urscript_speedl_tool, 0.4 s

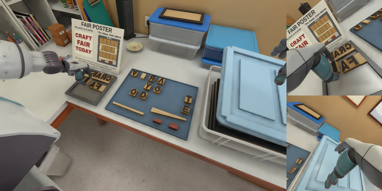R 421 266 320, 0 100 0, 50 0 87, 119, tips 21 -14 152, 30 130 154, 6 130 155. L -366 618 597, 1 100 2, -37 2 -93, 28, tips 22 -24 153, 22 -90 155, 9 -56 79. Camera 1465, 0 80 60, 100 0 0

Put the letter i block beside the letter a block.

speedl(in_tool([0.000, 0.000, 0.000, 0.00, 0.00, 0.00]), a=5) # right
rq_move(0) # right
set_thumb([0.000, 0.000, 0.000]) # right
set_index([0.000, 0.000, 0.000]) # right
set_middle([0.000, 0.000, 0.000]) # right
speedl(in_tool([0.002, 0.000, 0.056, 0.01, 0.02, 0.00]), a=5) # left
rq_move(226) # left
set_thumb([0.000, 0.000, 0.000]) # left
set_index([0.000, 0.000, 0.000]) # left
set_middle([0.000, 0.000, 0.000]) # left
